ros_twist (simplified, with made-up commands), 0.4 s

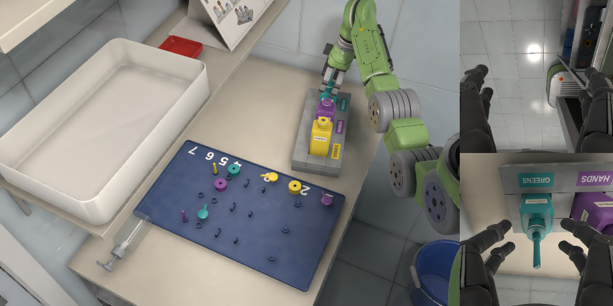R 491 -676 974, 21 6 -98, -26 97 0, 67, tips 18 -41 147, 18 41 147, -18 41 147, -18 -41 147. L 468 359 884, 0 0 -100, 0 -100 0, 126, tips 18 74 147, 18 -74 147, -18 -74 147, -18 74 147. Base. Camera 189 321 1873, 37 -52 -77, -86 -51 -7

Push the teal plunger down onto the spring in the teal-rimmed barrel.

right_twist: {linear: {x: -0.010, y: -0.003, z: -0.077}, angular: {x: -0.09, y: 0.41, z: 0.00}}
right_gripper: {position: 0.067}
right_thumb: {thumb_x: 0.000, thumb_y: 0.000, thumb_z: 0.000}
right_index: {index_x: 0.000, index_y: 0.000, index_z: 0.000}
right_middle: {middle_x: 0.000, middle_y: 0.000, middle_z: 0.000}
right_ring: {ring_x: 0.000, ring_y: 0.000, ring_z: 0.000}
left_twist: {linear: {x: 0.000, y: 0.000, z: 0.000}, angular: {x: 0.00, y: 0.00, z: 0.00}}
left_gripper: {position: 0.126}
left_thumb: {thumb_x: 0.000, thumb_y: 0.000, thumb_z: 0.000}
left_index: {index_x: 0.000, index_y: 0.000, index_z: 0.000}
left_middle: {middle_x: 0.000, middle_y: 0.000, middle_z: 0.000}
left_ring: {ring_x: 0.000, ring_y: 0.000, ring_z: 0.000}
cmd_vel: {linear: {x: 0.000, y: 0.000}, angular: {z: 0.000}}
